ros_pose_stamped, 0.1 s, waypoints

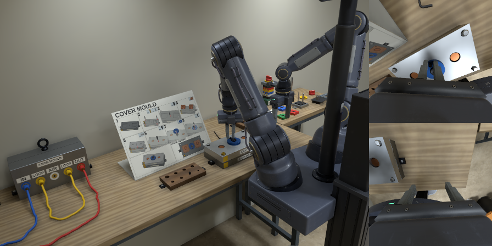R 319 -157 134, 0 0 -100, 1 -100 0, 77. L 406 80 86, 0 0 -100, -55 -83 0, 14. Base. Camera -566 901 732, 78 -47 -41, -54 -84 -7
right_pose: {position: {x: 0.3191, y: -0.1575, z: 0.1338}, orientation: {x: -1.000, y: -0.006, z: 0.001, w: 0.000}}
right_gripper: {position: 0.0769}
left_pose: {position: {x: 0.4061, y: 0.0800, z: 0.0861}, orientation: {x: -0.958, y: 0.288, z: 0.000, w: 0.002}}
left_gripper: {position: 0.0136}
base: {forward: 0.0000, left: 0.0000, turn_left: 0.000}

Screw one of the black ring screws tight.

right_pose: {position: {x: 0.3192, y: -0.1570, z: 0.1339}, orientation: {x: -1.000, y: -0.008, z: -0.002, w: 0.000}}
left_pose: {position: {x: 0.4065, y: 0.0826, z: 0.0866}, orientation: {x: -1.000, y: 0.025, z: -0.001, w: 0.003}}
left_gripper: {position: 0.0128}
base: {forward: 0.0000, left: 0.0002, turn_left: 0.000}
